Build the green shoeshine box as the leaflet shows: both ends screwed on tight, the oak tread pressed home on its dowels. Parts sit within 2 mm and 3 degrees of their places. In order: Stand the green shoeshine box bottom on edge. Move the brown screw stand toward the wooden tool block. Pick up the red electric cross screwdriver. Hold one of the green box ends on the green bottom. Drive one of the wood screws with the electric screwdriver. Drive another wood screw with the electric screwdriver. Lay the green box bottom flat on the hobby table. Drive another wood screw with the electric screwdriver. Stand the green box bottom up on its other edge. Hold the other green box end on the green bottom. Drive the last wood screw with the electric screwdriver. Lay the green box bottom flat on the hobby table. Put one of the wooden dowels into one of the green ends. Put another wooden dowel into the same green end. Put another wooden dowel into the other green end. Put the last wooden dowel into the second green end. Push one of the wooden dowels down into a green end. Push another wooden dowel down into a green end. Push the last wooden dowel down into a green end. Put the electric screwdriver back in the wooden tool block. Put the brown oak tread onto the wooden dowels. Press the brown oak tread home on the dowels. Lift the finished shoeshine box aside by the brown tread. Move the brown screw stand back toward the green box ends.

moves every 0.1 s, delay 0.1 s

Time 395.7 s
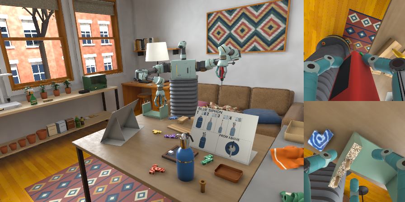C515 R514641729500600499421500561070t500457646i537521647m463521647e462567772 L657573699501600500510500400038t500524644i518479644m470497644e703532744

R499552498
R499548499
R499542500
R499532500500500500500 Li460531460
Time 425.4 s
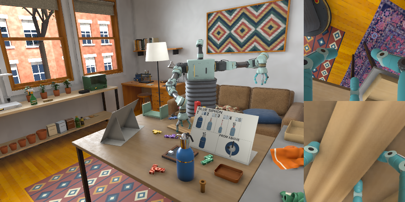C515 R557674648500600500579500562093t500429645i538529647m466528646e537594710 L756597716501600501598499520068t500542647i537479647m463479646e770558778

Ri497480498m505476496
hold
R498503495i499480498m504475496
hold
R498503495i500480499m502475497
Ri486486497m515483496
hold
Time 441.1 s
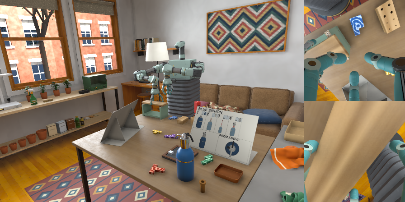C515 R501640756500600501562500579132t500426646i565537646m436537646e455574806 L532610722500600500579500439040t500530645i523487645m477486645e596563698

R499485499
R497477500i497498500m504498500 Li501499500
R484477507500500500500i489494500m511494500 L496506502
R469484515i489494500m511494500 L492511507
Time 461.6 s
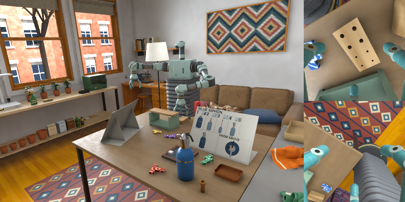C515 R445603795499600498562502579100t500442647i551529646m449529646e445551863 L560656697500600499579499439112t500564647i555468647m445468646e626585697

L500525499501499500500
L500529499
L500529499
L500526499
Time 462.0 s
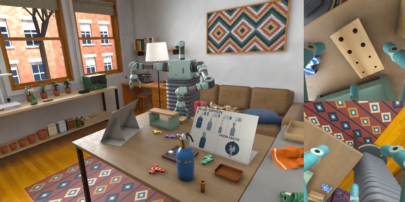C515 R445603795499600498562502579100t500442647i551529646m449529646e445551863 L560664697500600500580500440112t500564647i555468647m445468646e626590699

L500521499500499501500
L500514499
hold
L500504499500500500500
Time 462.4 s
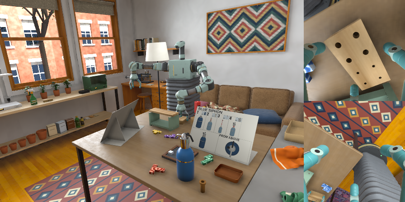C515 R445603795499600498562502579100t500442647i551529646m449529646e445551863 L560670697500600500580500440112t500564647i555468647m445468646e626593700

Lt500495500i496502500m504502500
Lt500494500m505503500
Li495502500
Li495503500m505503500
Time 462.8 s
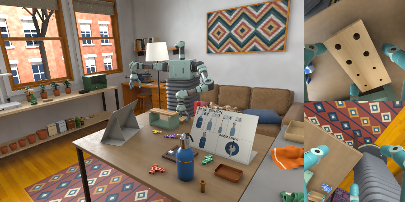C515 R445603795499600498562502579100t500442647i551529646m449529646e445551863 L560670697500600500580500440103t500559647i552470647m448470646e626593700

Li495503500m505503500
Lt500499500i496503500m505503500
Lt500498500i495503500m505503500
Lt500496500i495503500m505503500
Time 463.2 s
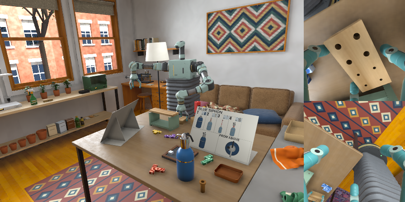C515 R445603795499600498562502579100t500442647i551529646m449529646e445551863 L560670697500600500580500440095t500558647i547473646m453473646e626593700

Lt500496500i495502500m505503500
Lt500496500i495502500m504503500
Lt500497500i496502500m504503500
Lt500496500i496503500m504502500
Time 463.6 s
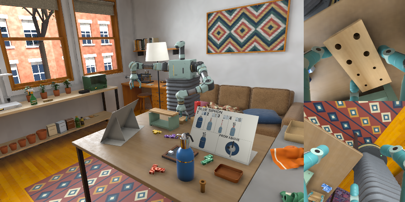C515 R445603795499600498562502579100t500442647i551529646m449529646e445551863 L560670697500600500580500440083t500553647i541476646m459477646e626593700

Lt500496500i496503500m504502500
Lt500501500i496503500m504502500
Lt500501500i500501500m504503500
Li501500500m504503500
Lm504503500
Lm504503500
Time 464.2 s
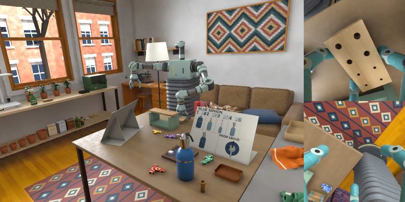C515 R445603795499600498562502579100t500442647i551529646m449529646e445551863 L560670697500600500580500440076t500553647i538478647m465479647e626593700

Lm504503500
Li499500500m500501500
Lt500492499i491505498m508506498
Lt500485498i482510496m516511495
Lt500480497i478513493m522514491
Lt500480497i485512495m517514493
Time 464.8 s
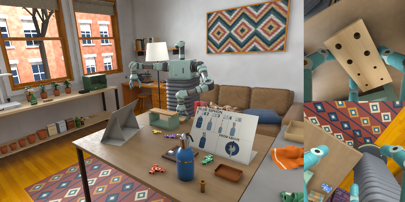C515 R445603795499600498562502579100t500442647i551529646m449529646e445551863 L560670697500600500580500440064t500551646i529480645m473481645e626593700

Lt500475496i489514496m513516494
Lt500477496i494514497m507516496
Li495515497m506517496
Lm505518495
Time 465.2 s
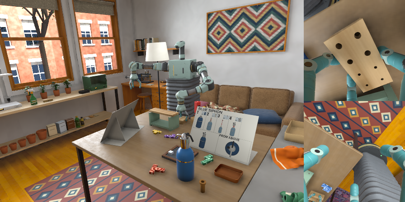C515 R445603795499600498562502579100t500442647i551529646m449529646e445551863 L560670697500600500580500440057t500552646i523481644m479482644e626593700

Li496516496m505519495
L499498498
L499491498i497516496m504518495
L498482502500502500500i498515497m503518496
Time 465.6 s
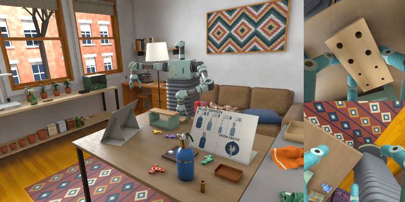C515 R445603795499600498562502579100t500442647i551529646m449529646e445551863 L560669697500600500580500440057t500553646i524483644m479483644e626592700

L494476509500506500500
L488476523500513500500i499515497m502519496
L480482539500523500500
L473490552500531500500i500516497m501518496
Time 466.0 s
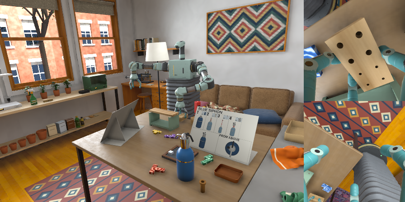C515 R445603795499600498562502579100t500442647i551529646m449529646e445551863 L557662703499600500572500431057t500554646i524484644m479484645e624589698

L468496559500536499500
L464499559500538499500
L460500557500539499500
L456500554501540500500
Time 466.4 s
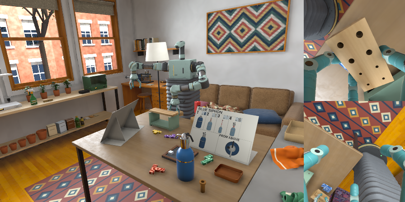C515 R445603795499600498562502579100t500442647i551529646m449529646e445551863 L545660723500600500538500407057t500554646i524484644m479484645e609588700

L451500550501541500500
L446501545501541500500
L442501539500541500500
L438501533500541500500
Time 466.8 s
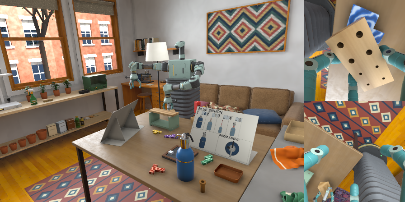C515 R445603795499600498562502579100t500442647i551529646m449529646e445551863 L528660738500600500492500400057t500554646i524484644m479484645e587587706

L435503527500540501500
L433506522500539501500
L432511518500538501500
L438513514500535501500i487509494m513511493
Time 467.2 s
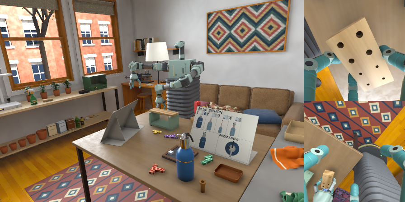C515 R445603795499600498562502579100t500442647i551529646m449529646e445551863 L506662746500600500449501414057t500554646i524484644m479484645e567585719

L448512511500529501500
L464509506500520501500
L480506503i493511496m509515494
L492503499i496513497m507515495
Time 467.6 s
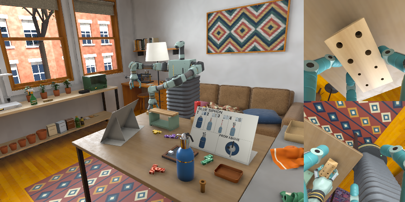C515 R445603795499600498562502579100t500442647i551529646m449529646e445551863 L492665749500600501428501431053t500552646i519482643m483482643e555585731

hold
Lm506516495
hold
L498502499
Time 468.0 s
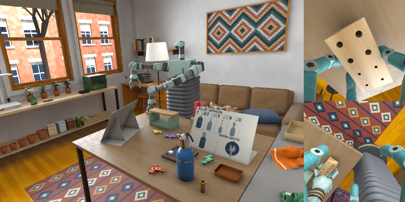C515 R445603795499600498562502579100t500442647i551529646m449529646e445551863 L491665749500600500427500431053t500552646i519483643m483482643e555585731

L498509499i496514496m505517495
L498515499
L498518499
L498516499
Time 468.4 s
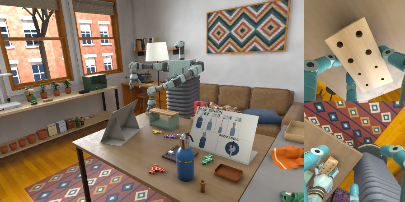C515 R445603795499600498562502579100t500442647i551529646m449529646e445551863 L491668749500600500427500431053t500553646i519483643m483482643e555587732

Li497514496m504517495
L499505499499501500500
hold
Li498514497m503517495
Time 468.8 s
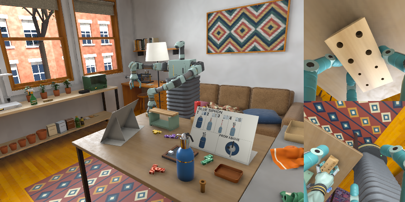C515 R445603795499600498562502579100t500442647i551529646m449529646e445551863 L491670749500600499427499432052t500553646i519483643m483483643e554589734

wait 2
L499503498t500488499i498505499m503506498
Lt500499500i499500500m501500500
Lt500501500i501499500m499499500
Lt500503500i503499500m497500500
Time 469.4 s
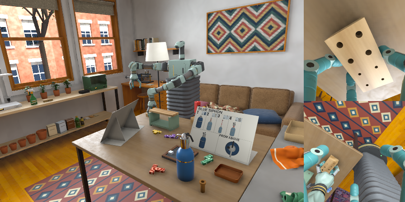C515 R445603795499600498562502579100t500442647i551529646m449529646e445551863 L491671749500600499427499432055t500554646i519482643m483481643e554589734

Lt500503500i504499500m496499500
Lt500507500i514495502m486496502
Lt500513500i527489503m468486502
Lt500508500i525491502m470489502
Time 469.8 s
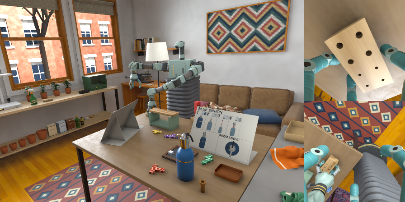C515 R445603795499600498562502579100t500442647i551529646m449529646e445551863 L491671749500600499427500432070t500560646i528479645m474479645e554589734

Lt500502500i517494501m481494501
Lt500496500m494500500
Lt500494500
Lt500493500
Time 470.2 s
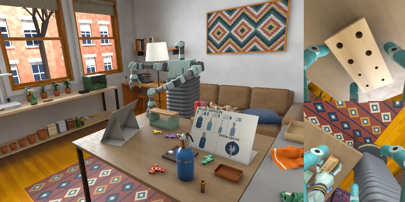C515 R445603795499600498562502579100t500442647i551529646m449529646e445551863 L491671749500600499427500432103t500563646i549471647m450471646e554589734

L499497499i501500500
L499490499
L499478499
L499466498
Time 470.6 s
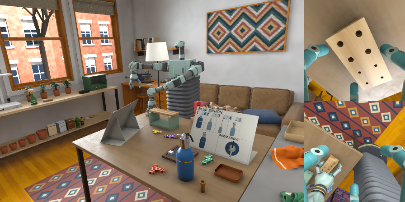C515 R445603795499600498562502579100t500442647i551529646m449529646e445551863 L491668749500600499427500432100t500558646i550471647m450471646e554587733

L502455498
L507448498
L515445499
L525445500501500499500
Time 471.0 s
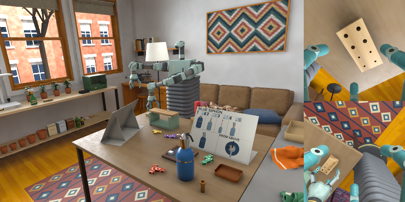C515 R445603795499600498562502579100t500442647i551529646m449529646e445551863 L493651749499600499427499432100t500558646i550471647m450471646e556576726

L533446500
L537447500
L538447501
L538447501
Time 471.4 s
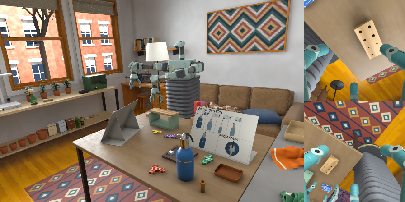C515 R445603795499600498562502579100t500442647i551529646m449529646e445551863 L504633750500600500427499432100t500558646i550471647m450471646e564563716

L535452501
L529461500
L520473500
L511486499
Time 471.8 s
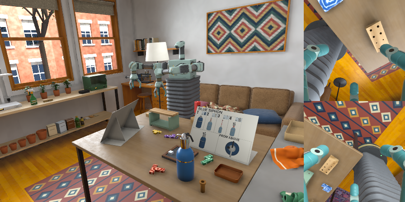C515 R445603795499600498562502579100t500442647i551529646m449529646e445551863 L514620751500600500427500432100t500558646i550471647m450471646e570555711

hold
hold
hold
hold
